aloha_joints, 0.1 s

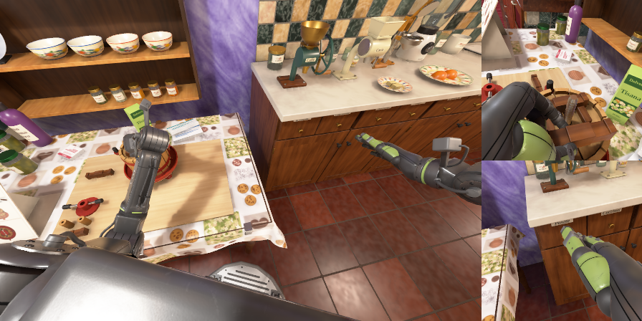R joints 67 83 -76 120 -99 30 -121, 460 -241 285, 7 67 -74, 99 -10 1, 28, tips 55 104 74, 26 141 100, 5 154 102, -18 145 97, -40 123 85. L joints 12 23 4 116 -27 -101 110, 466 466 221, 65 24 -72, 35 -94 1, 8, tips 15 -30 124, 16 -61 125, 7 -45 63, -10 -43 56, -22 -41 51. Torso joints 446. Base. Camera 96 16 674, 61 14 -78, 22 -98 0
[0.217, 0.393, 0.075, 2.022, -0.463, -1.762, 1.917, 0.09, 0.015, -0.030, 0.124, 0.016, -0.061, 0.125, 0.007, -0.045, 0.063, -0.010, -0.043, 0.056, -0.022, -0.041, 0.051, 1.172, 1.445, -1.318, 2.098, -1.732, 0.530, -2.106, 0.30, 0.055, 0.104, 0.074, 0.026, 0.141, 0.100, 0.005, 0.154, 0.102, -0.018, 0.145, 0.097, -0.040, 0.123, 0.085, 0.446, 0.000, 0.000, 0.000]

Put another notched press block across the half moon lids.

[0.237, 0.394, 0.083, 1.955, -0.491, -1.738, 1.950, 0.00, 0.017, -0.048, 0.118, 0.018, -0.045, 0.120, 0.006, -0.045, 0.062, -0.011, -0.043, 0.055, -0.021, -0.041, 0.051, 1.171, 1.447, -1.319, 2.099, -1.732, 0.528, -2.107, 0.30, 0.055, 0.104, 0.074, 0.026, 0.144, 0.096, 0.005, 0.154, 0.102, -0.018, 0.144, 0.098, -0.040, 0.123, 0.085, 0.446, 0.000, 0.000, 0.000]
